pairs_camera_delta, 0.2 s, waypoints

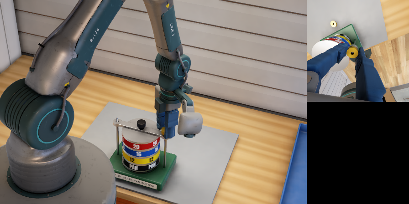R 46 94 1548, -3 81 59, 46 53 -71, 28. Base. Camera 1203, 2 -80 -60

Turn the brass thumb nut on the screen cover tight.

position x=-4 y=+1 z=-1 rotation rx=+0.1 ry=+9.4 rz=+6.6 grip=-6 | base forward=+0 left=+0 turn_left=+0.0
